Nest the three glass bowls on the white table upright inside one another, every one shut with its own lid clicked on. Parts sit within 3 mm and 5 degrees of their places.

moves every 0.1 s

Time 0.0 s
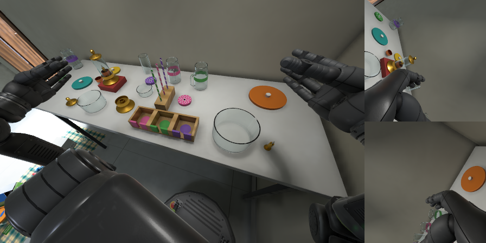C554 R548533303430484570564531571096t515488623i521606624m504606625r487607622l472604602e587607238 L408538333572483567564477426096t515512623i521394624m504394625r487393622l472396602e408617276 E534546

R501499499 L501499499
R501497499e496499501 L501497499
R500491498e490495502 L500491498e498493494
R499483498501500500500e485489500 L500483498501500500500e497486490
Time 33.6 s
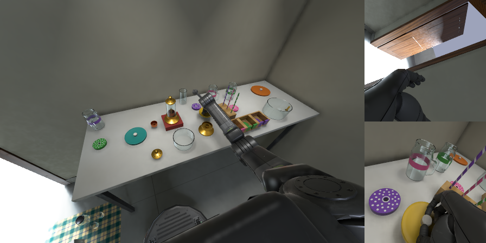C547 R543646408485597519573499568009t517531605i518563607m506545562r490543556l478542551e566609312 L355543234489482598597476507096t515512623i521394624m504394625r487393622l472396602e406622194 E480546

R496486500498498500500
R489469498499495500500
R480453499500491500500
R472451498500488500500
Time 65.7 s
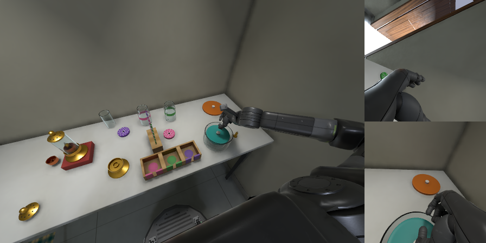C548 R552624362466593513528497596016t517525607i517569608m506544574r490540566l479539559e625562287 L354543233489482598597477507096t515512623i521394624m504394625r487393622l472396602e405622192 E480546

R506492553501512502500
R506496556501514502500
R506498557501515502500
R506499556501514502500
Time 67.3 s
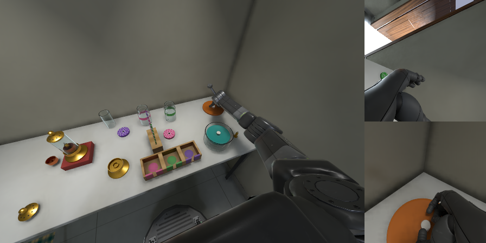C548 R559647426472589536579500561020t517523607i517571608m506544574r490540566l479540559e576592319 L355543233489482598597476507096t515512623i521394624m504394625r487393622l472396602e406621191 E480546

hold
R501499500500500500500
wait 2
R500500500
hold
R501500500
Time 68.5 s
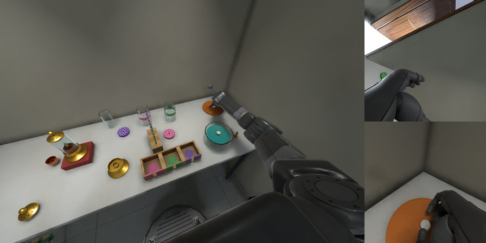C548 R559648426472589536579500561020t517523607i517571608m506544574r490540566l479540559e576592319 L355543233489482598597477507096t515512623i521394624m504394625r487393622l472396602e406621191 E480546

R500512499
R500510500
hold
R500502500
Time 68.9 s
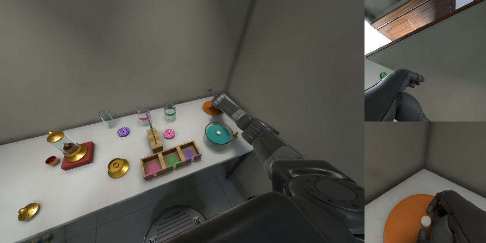C548 R560652426472589536579500561020t517523607i517571608m506544574r490540566l479540559e574594319 L355543233489482598597476507096t515512623i521394624m504394625r487393622l472396602e406622191 E480546

hold
Rt501505500i501495500
hold
Ri501495500
Rt500502500i501495500
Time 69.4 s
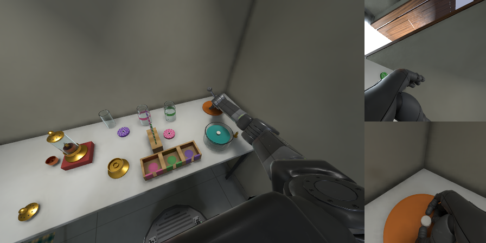C548 R560652426472589536579500561013t518527607i518567608m506544574r490540566l479540559e574594319 L355542233489482598597477507096t515512623i521394624m504394625r487393622l472396602e406621191 E480546

Ri501495500
Rt500502500i500495500
Rt500503500
Rt500503498i500496497m500500499
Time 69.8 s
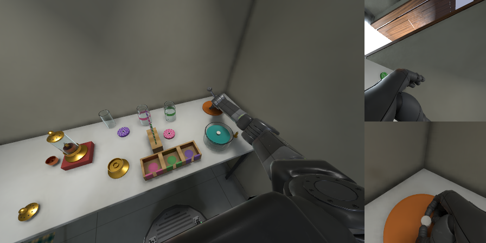C548 R560652426472589536579500561009t518529607i518562609m506544574r490540566l479540559e574594319 L355542233489482598597477507096t515512623i521394624m504394625r487393622l472396602e406621191 E480546

Rt501511494i503488493m500500497r500500498l500500498
Rt502519490i504481488r500500497
Rt502521489i504480487m500500497l501500497
Rt502522488i503478486m500500497r500500497
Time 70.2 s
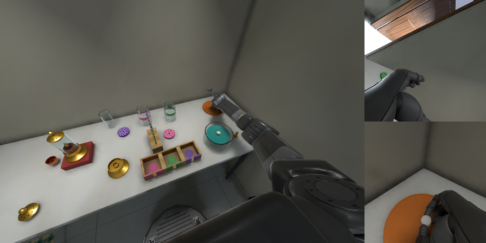C548 R560652426472589536579500561008t518530606i519562608m506544571r490540563l479540557e574594319 L355542233489482598597477507096t515512623i521394624m504394625r487393622l472396602e406621191 E480546

Rm500500497r500500497l501501498
Ri504477485m500500497l500500498
Rt502522487m500500497r500500497l500500498
R500497500
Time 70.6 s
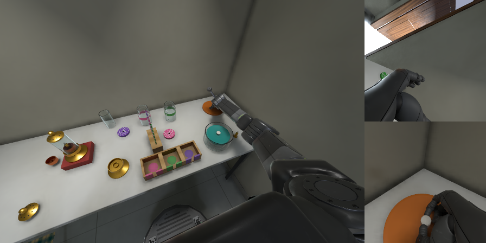C548 R560652426472589536579500561008t518530607i519562609m507544567r490540560l479540554e574594319 L355543233489482598597477507096t515512623i521394624m504394625r487393622l472396602e406621191 E480546

R499487499m500500497r500501497l500501498e508494500
R497475497e515491499
R493462492500497500500m500500497r500501498l500501498
R487454485500493500500
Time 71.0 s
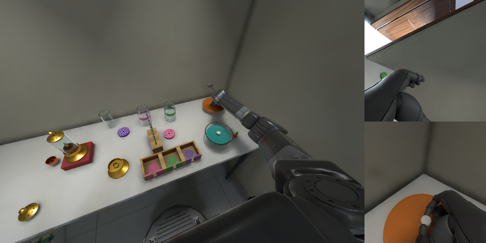C548 R557641424471589535578500563008t518530607i519562609m507544564r490541557l479541552e580591318 L355543233489482598597476507096t515512623i521394624m504394625r487393622l472396602e406622191 E480546

R484449480500490500500i504477484m500501498r499501499l500501498
R483451475500489500500
R484459466500489500500
R484468456499489500500r500501499e536487482
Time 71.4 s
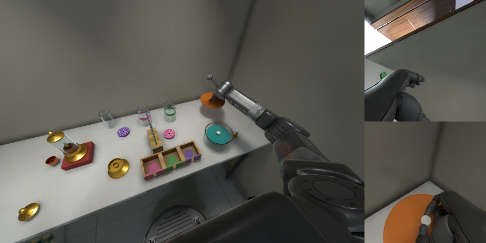C548 R550623412467589531568499573008t518530607i518562609m507545563r490542557l478542551e592587314 L355543233489482598597477507096t515512623i521394624m504394625r487393622l472396602e406622191 E480546

R487480448499489500500e538487478
R491491444499490500500e538487474
R497498442499490501500
R501499442500490501500
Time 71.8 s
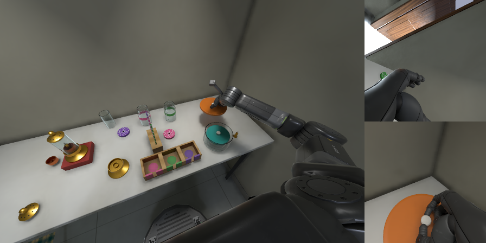C548 R548620389463589526557500582008t518530607i518562609m507545562r490543556l478542551e607582304 L354543233489482598597477507096t515512623i521394624m504394625r487393622l472396602e406622192 E480546

R507500442500490501500
R512500443499490500500
R518501446499489500500
R523503448499488500500
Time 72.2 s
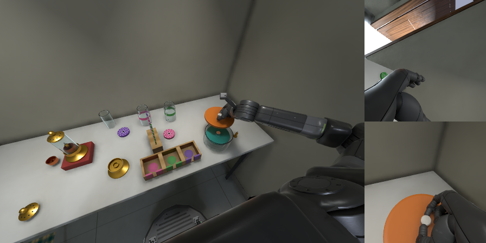C548 R553620366460589521545499589008t518530607i518562609m507545562r490543556l478542551e622567290 L354543233489482598597477507096t515512623i521394624m504394625r487393622l472396602e406622192 E480546

R528506452499489500500
R531508458500492500500
R528509468499494500500
R522507479499495501500
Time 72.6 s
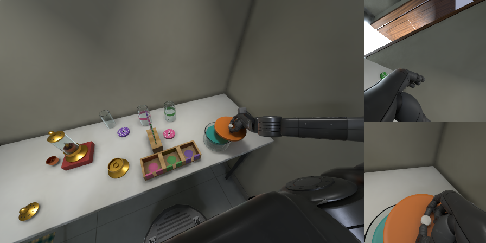C548 R564623351458589516535499594008t518530607i518562609m507545562r490543556l478542551e628542278 L354543233489482598597477507096t515512623i521394624m504394625r487393622l472396602e405622192 E480546

R512504491
hold
hold
hold
hold
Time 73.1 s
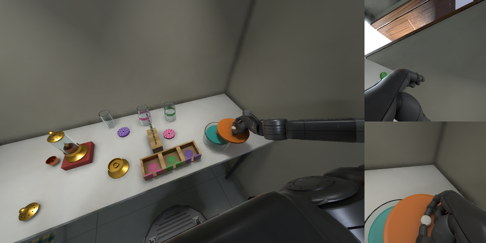C548 R566624349457589516534500594008t518530607i518562609m507545562r490543556l478542551e628538276 L354543233489482598597477507096t515512623i521394624m504394625r487393622l472396602e405622192 E480546

hold
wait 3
R490500503
R480501504500500499500
R469503505
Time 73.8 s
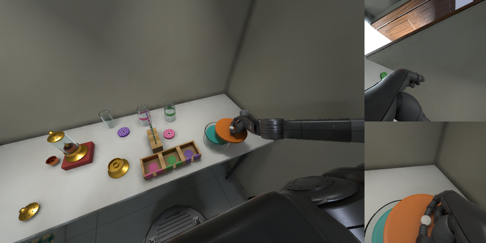C548 R563624350457589516534500594008t518530607i518562609m507545562r490543556l478542551e628541278 L354543233489482598597477507096t515512623i521394624m504394625r487393622l472396602e405622192 E480546

R466505506
R470507506
R479508504
R489510503
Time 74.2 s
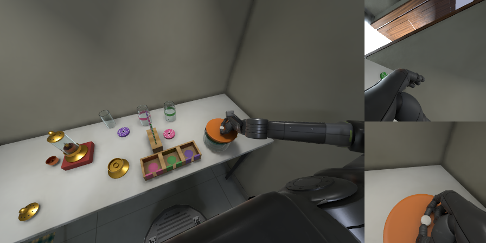C548 R552627351457589515534500594008t518530607i518562609m507545562r490543556l478542551e627555283 L354543233489482598597477507096t515512623i521394624m504394625r487393622l472396602e406622192 E480546

R495511501
R498512501
R499511501
hold
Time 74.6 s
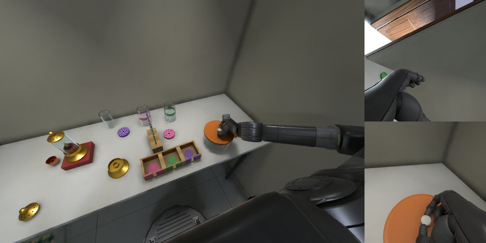C548 R550631352458589516534500594008t518530607i518562609m507545562r490543556l478542551e626560285 L354543233489482598597477507096t515512623i521394624m504394625r487393622l472396602e405622192 E480546

R500502501
hold
hold
hold
R500503500
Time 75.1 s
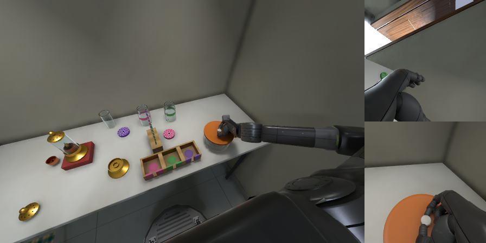C548 R550632352458589516534499594008t518530607i518562609m507545562r490543556l478542551e626561285 L354543233489482598597477507096t515512623i521394624m504394625r487393622l472396602e406622192 E480546

R499506500
R500508501
R500511501
R500514501
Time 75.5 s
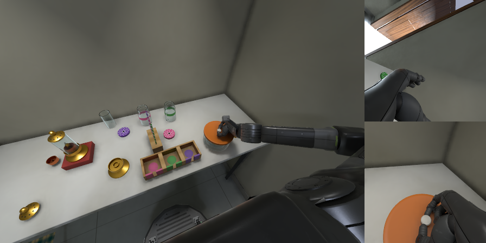C547 R550633352457589517534498594008t518530607i519562608m507545562r490543556l478542551e626561286 L354543233489482598597476507096t515512623i521394624m504394625r487393622l472396602e406622193 E480546

R500516501
R500517501
R500518501
hold
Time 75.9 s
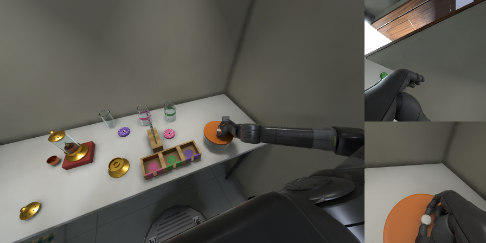C547 R550633353457589517533498594008t519530606i519563607m507545562r490543556l478542551e626562287 L354543234489482598597476507096t515512623i521394624m504394625r487393622l472396602e406622194 E480546

R500518501
hold
hold
R500501502t501522489i504477487
hold
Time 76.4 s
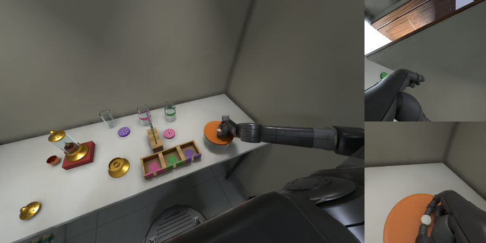C547 R551633352458589515533500594008t518530607i518562608m507545562r490543556l478542551e626561286 L354543234489482598597476507096t515512623i521394624m504394625r487393622l472396602e406622193 E480546

hold
R500503500
hold
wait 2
R500500500
